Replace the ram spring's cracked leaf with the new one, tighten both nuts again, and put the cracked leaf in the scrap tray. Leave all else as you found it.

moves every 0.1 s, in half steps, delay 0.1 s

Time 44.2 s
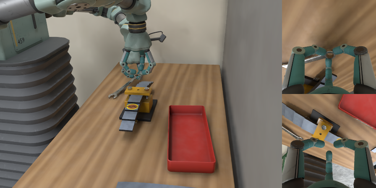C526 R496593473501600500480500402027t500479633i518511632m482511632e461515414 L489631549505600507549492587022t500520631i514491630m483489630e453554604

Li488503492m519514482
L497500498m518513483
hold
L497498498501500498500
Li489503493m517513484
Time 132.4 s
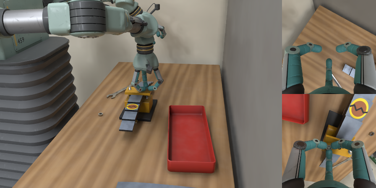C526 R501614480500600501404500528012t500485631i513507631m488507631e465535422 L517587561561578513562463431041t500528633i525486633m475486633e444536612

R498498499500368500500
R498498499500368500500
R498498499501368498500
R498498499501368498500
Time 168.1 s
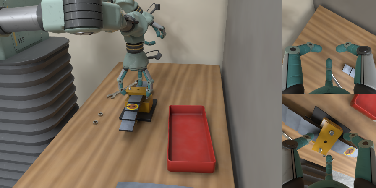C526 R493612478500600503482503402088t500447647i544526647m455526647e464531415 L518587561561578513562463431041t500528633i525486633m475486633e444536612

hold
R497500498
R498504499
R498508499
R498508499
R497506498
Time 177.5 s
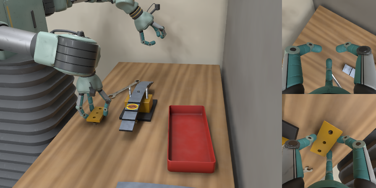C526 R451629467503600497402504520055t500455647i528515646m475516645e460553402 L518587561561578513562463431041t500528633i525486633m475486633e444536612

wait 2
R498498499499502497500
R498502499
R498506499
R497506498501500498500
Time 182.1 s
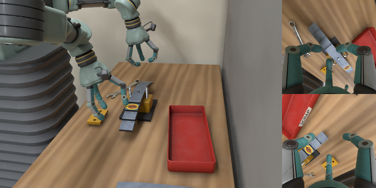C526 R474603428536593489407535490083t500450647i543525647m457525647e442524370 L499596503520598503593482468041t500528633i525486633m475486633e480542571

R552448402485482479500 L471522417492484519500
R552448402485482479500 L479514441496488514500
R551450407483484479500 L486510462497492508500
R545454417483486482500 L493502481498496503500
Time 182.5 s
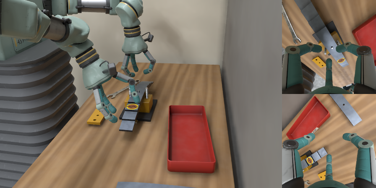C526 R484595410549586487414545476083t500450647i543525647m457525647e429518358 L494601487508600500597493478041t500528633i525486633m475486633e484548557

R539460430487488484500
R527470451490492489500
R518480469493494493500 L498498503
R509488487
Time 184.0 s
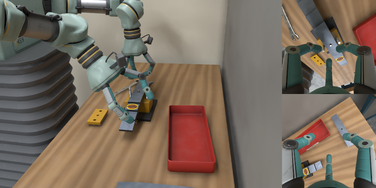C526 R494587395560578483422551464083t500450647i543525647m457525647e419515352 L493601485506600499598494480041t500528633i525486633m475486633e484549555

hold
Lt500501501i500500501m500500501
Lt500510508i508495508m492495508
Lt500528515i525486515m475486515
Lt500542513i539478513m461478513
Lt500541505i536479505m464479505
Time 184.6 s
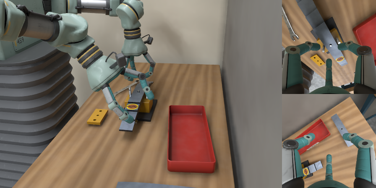C526 R494586395560579483422551464083t500450647i543525647m457525647e419515352 L493601485506600499598494480062t500539642i534481641m466481642e484549555

Lm477486499
Lt500513498i511494498m489494498
hold
Li502499500
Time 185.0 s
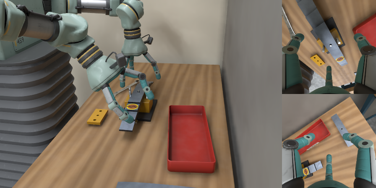C526 R494586395560579483422551464083t500450647i543525647m457525647e419515352 L493601485506600499598494480142t500580647i569460647m430460647e484549555

L499502502t500491500i493504500m506503500
L499508502t500487500i489506500m511506500
L497520501t500488500
L496532502t500492499i491505499m508505499
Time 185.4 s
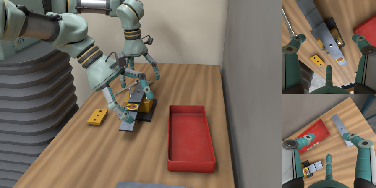C526 R494586395560579483422551464083t500450647i543525647m457525647e419515352 L493602485506600499598494480128t500571647i563464647m437464647e484549555

L496542502499498502500t500494500i497502500m503501500
L498548503i496502500m503502500
L499548502t500505500i497502500m503501500
L499542502t500497502i485508501m514508501
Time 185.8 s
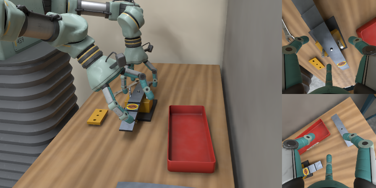C526 R494587395560579483422551464083t500450647i543525647m457525647e419515352 L493610485505600499598495481116t500564647i557467647m442467647e483554555

L497532501t500499500i499500500m502501500
L496520502t500491500i491505500m509505500
L499510502t500500499i506497499m495497499
L499502502i505497499
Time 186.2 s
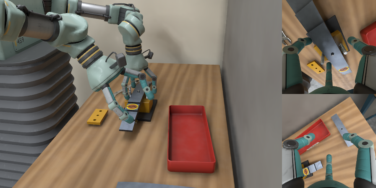C526 R494587395560579483422551464083t500450647i543525647m457525647e419515352 L493616485505600499598495481101t500561647i549472647m450471647e482558555

L499500502
hold
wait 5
Lt500493500i495503500m504502500
hold
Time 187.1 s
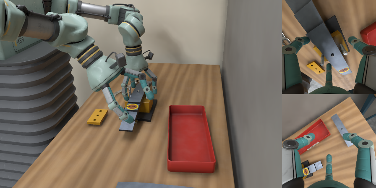C526 R494586395560579483422551464083t500450647i543525647m457525647e419515352 L493617485505600499598495481112t500564647i555468646m445468647e482558555

Li495503500m504503500
Lt500499500i495503500m504503500
Li495503500m504503500
Lt500499500i495503500m504502500
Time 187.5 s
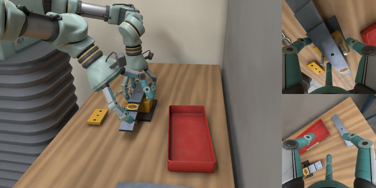C526 R494586395560579483422551464083t500450647i543525647m457525647e419515352 L493617485505600499598495481100t500558647i550471646m449471647e482558555

Lt500497500i495503501m504502500
Lt500496500i495503501m504502500
Lt500496500m504502500
Lt500497500i501500500m504503500
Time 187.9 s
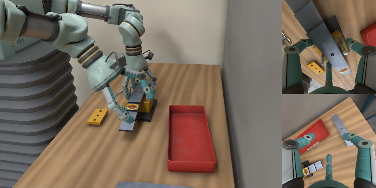C526 R494586395560579483422551464083t500450647i543525647m457525647e419515352 L493617485505600499598495481091t500555647i544474647m454473647e482558555

Lt500497500m504503500
Lt500497500m504503500
Lt500496500m504503500
Lt500496500m504503500
Lt500495500m504503500
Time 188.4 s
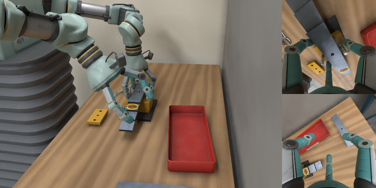C526 R494586395560579483422551464083t500450647i543525647m457525647e419515352 L493617485505600499598495481086t500550647i545474647m457474647e482558555

Lt500495500
Lt500495500m504503500
Lt500495500
Lt500495500m504504500
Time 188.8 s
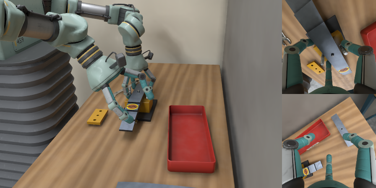C526 R494586395560579483422551464083t500450647i543525647m457525647e419515352 L493617485505600499598495481081t500545647i545474647m459475647e482558555

Lt500495500
Lt500494500m504504500
Lt500494500
Lt500494500
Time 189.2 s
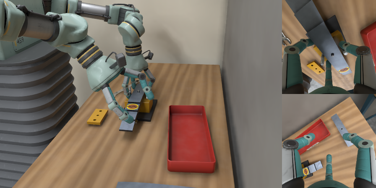C526 R494586395560579483422551464083t500450647i543525647m457525647e419515352 L493617485505600499598495481076t500538647i545474647m460475647e482558555

Lt500494500
Lt500494500m504504500
Lt500498499i499501500m501502499
Lt500491497i488507499m511509498
Lt500483494i478513496m521515494
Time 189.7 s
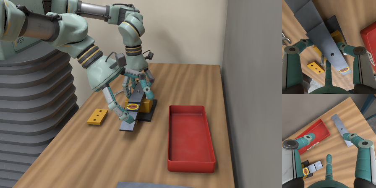C526 R494587395560579483422551464083t500450647i543525647m457525647e419515352 L493617485505600499598495481072t500533647i545474647m461475647e482558555

Lt500478491i473517493m528519490
Li481515494m522518491
Lt500472489i486517494m517520492
Lt500474490i490518495m511521494
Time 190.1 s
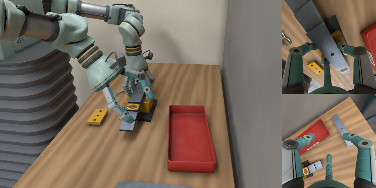C526 R494586395560579483422551464083t500450647i543525647m457525647e419515352 L493617485505600499598495481053t500532647i529476645m475477644e482559555

Li491519495m510522494
Li492520495m509523494
Li484516493m516518492
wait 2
Li488516495
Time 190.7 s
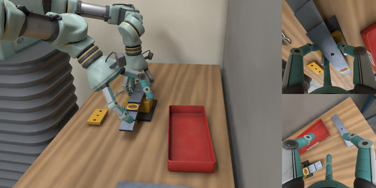C526 R494586395560579483422551464083t500450647i543525647m457525647e419515352 L493617485505600499598495481050t500531647i525477644m477477644e482559555

L499496502
L499494502i490517495m513520492
L499492502
L499488502
L499484502
L499480502
L499476502i491517496m512521493
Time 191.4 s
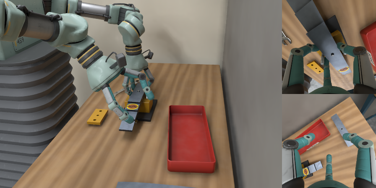C526 R494587395560579483422551464083t500450647i543525647m457525647e419515352 L493616485505600499598495481049t500532647i525477644m478477644e482558555

L499474502
L499474502i492518496
L498476503
L498476503
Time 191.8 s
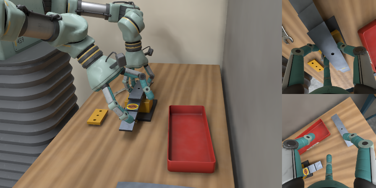C526 R494586395560579483422551464083t500450647i543525647m457525647e419515352 L493612485505600499598494481049t500532647i525478645m478478644e483556555

L496474502m510521493
L496472502
L496474502
L499474502
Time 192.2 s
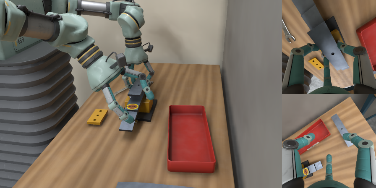C526 R494587395560579483422551464083t500450647i543525647m457525647e419515352 L493609485505600499598495481049t500533647i525478645m479478644e483553555

L499472502i493518495m509521493
L499474502
hold
Lm508522494
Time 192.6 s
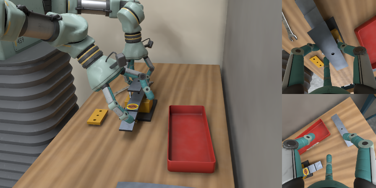C526 R494586395560579483422551464083t500450647i543525647m457525647e419515352 L493605485505600499598495481049t500533647i526479645m479478644e484550555

hold
L497496501
hold
Li494518496
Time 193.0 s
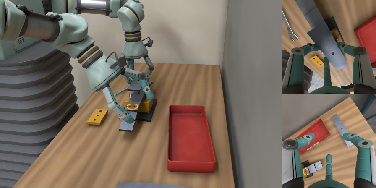C526 R494587395560579483422551464083t500450647i543525647m457525647e419515352 L493604485505600499598495481049t500533648i525479644m478478644e484550555

R499494502t500496500i504502500m496502500 L497494501
R498478503t500488500i511507500m489506500 L499486502
R497462508502502501500t500487500i512507500m488507500 L498476503
R497462534507504504500 L498462503i495517496m507522494
R496478564511508509500 L499454509
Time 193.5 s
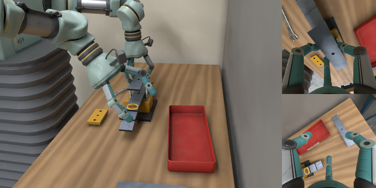C526 R494584395559579483422551464103t500440647i551530647m449530647e418514352 L493603485505600499598495481049t500533648i526479645m479479644e484549555

R497502596513514516500 L506454523
R499520614516518520500e595494574 L515462543
R500530624517520521500e598502583 L522472569
R498532628517520521500 L528478590499502502500
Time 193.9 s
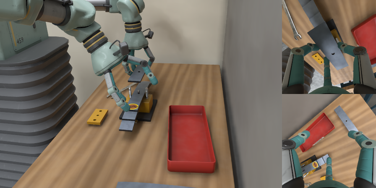C526 R493583409552584486416547474111t500436647i555532647m445532647e429511361 L494596488505600499598495481049t500533648i526479645m478479644e484544558

R496532627516520523500 L532482605
R495532625516520523500 L535482611501502503500t500472488i496518496m506522493
R496532624516520523500 L537482612
R497532622516520523500 L537482612
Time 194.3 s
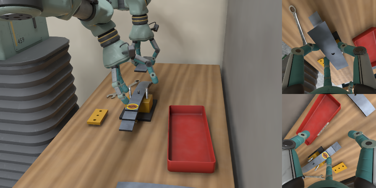C526 R493590432538592489408537489111t500436647i555532647m445532647e445514376 L500593505504600498598496480049t500533648i526479645m478479644e479541573

R500532621515520524500 L537482612502500501500
R500532621514522523500 L537480612t500471488m505522494
R497534622512522522500 L537480612501500503500
R496532619512522522500 L536480609i497517496m504522494
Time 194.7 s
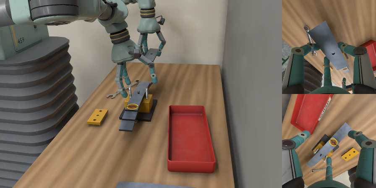C526 R493596454523597493403523505111t500436647i555532647m445532647e456521394 L507591525503600499598497480049t500534648i526480645m478479644e471538587

R495526607510518521500 L533482603
R497518589510516518500 L529482591502500501500
R497512560507510512500 L524486577
R497510534504506505500 L521486564
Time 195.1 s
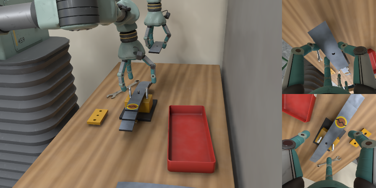C526 R492601474509600497402509517111t500436647i555532647m445532647e463528411 L514588545501600499598499480049t500534648i526480645m478480644e464535595

L517488551
R496500502500502500500 L511488541
R497498498 L507490529i498517497
L504492519
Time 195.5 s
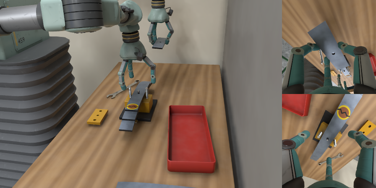C526 R492603479506600498402506520111t500436647i555532647m445532647e464530415 L517587555501600499598499480049t500534648i526480645m478480644e461534598

hold
L499494502
hold
hold
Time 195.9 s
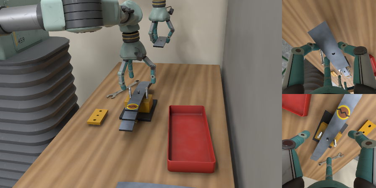C526 R492603479506600498402506521111t500436647i555532647m445532647e464530415 L518587558501600500598499480049t500534648i526480645m478480644e460533599

hold
Lt500470488i498518497m503522495
R496496495 L496494495
L494494494
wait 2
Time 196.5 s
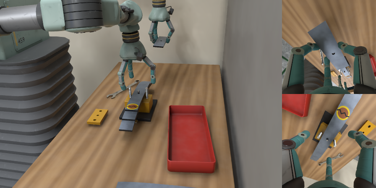C526 R492603478506600498402506521111t500436647i555532647m445532647e464530415 L518587557501600500598499480049t500534648i527480645m478480644e461533599

R497498498 L497494498
hold
R497498498
R497504498
R498512496
R498524496
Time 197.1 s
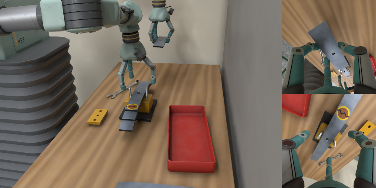C526 R492604478506600498402506521111t500436647i555532647m445532647e464530414 L518587557501600500598499480049t500534648i527480645m478480644e461533599

R499534497503500499500
R498544499
R498550499
R497546498
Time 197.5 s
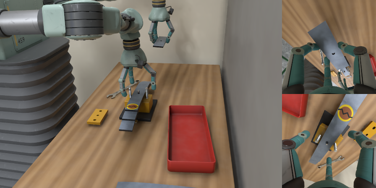C526 R492610478506600499402506521111t500436647i555532647m445532647e464534414 L518587557501600500598499480049t500534648i527480645m478480644e461533599

R497538498
R497526498
R497516498
hold
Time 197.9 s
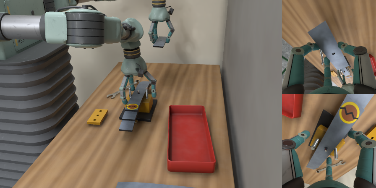C526 R492617478506600499402506521111t500436647i555532647m445532647e464540415 L518587557501600500598499480049t500534648i527480645m478480644e461533599

hold
hold
Rt500506500i496497500m504498500
hold
Ri496498500m504497500
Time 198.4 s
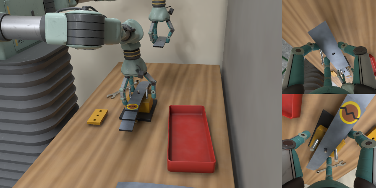C526 R492618478506600499402506521107t500439647i553531647m446531647e464540415 L518587557501600500598499480049t500534648i527480645m478480644e461533599

R497498498i495498500m504497500
Ri495498500m504497500
Rt500501500i496497500m504498500
Rt500502500i496497500m504498500
Rt500503500i496497500m504498500
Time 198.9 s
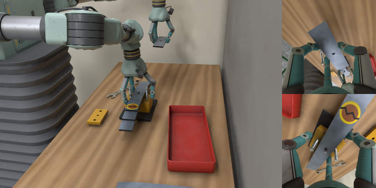C526 R492618478506600499402506521096t500442647i548528647m451528647e464540415 L518587557501600500598499480049t500534648i527480645m478480644e461533599

Rt500504500i496497500m504497500
Rt500504500i500500501m504497500
Ri501500500m504497500
Rt500503500m504497500
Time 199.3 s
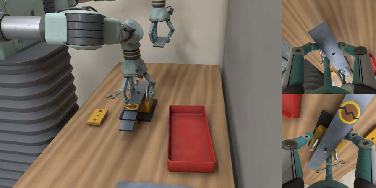C526 R492618478506600499402506521089t500446647i545526647m455527647e464541415 L518587557501600500598499480049t500534648i527480645m478480644e461533599

Rt500504500m504497500
Rt500504500m504497500
Rt500505500
Rt500505500m504497500
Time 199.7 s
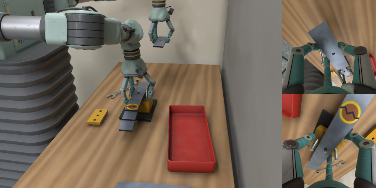C526 R492618478506600499402506521086t500451647i546527647m457526647e464541415 L518587557501600500598499480049t500534648i527480645m478480644e461533599

Rt500505500
Rt500505500m503496500
Rt500505500m503496500
Rt500505500m503496500
